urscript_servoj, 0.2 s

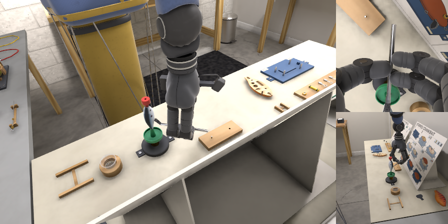R joints 106 14 -129 103 -53 7 -139, 725 -15 102, 0 0 -100, 70 -71 0, 0, tips 0 -12 159, 15 9 160, -15 8 160. Torso joints 828. Base. Camera 1037 -197 484, -68 30 -66, 48 87 -10
servoj([1.8425, 0.2525, -2.2431, 1.7901, -0.9331, 0.1283, -2.4317])
rq_move(255)
set_thumb([0.000, -0.012, 0.159])
set_index([0.015, 0.009, 0.160])
set_middle([-0.015, 0.008, 0.160])
set_torso([0.828])
set_base([0.000, 0.000, 0.0000])

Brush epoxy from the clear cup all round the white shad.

servoj([1.8238, 0.2551, -2.2516, 1.7922, -0.9226, 0.1044, -2.4333])
rq_move(254)
set_thumb([0.000, -0.006, 0.156])
set_index([0.015, 0.002, 0.155])
set_middle([-0.015, -0.002, 0.152])
set_base([0.000, 0.000, 0.0004])
